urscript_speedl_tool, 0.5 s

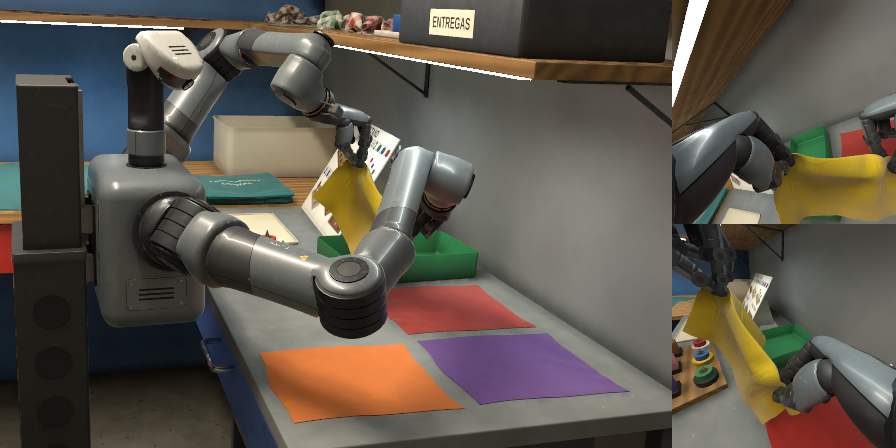R 140 401 1543, -49 82 31, 45 -7 89, 0, tips 16 35 124, 24 50 125, 6 49 126, -14 43 57. L 54 277 1625, 19 95 25, -68 31 -67, 0, tips 14 -45 119, 23 -47 123, 6 -59 121, -14 -43 56. Base. Camera 549, 1 24 97, 100 -5 0

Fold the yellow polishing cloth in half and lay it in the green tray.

speedl(in_tool([-0.008, 0.042, -0.041, -0.11, -0.30, -0.01]), a=5) # right
rq_move(255) # right
set_thumb([0.000, 0.000, 0.000]) # right
set_index([0.000, 0.000, 0.000]) # right
set_middle([0.000, 0.000, 0.000]) # right
set_ring([0.000, 0.000, 0.000]) # right
speedl(in_tool([-0.025, -0.017, 0.033, -0.04, -0.05, -0.08]), a=5) # left
rq_move(255) # left
set_thumb([0.000, 0.000, 0.000]) # left
set_index([0.000, 0.000, 0.000]) # left
set_middle([0.000, 0.000, 0.000]) # left
set_ring([0.000, 0.000, 0.000]) # left
set_base([0.000, 0.000, 0.000])
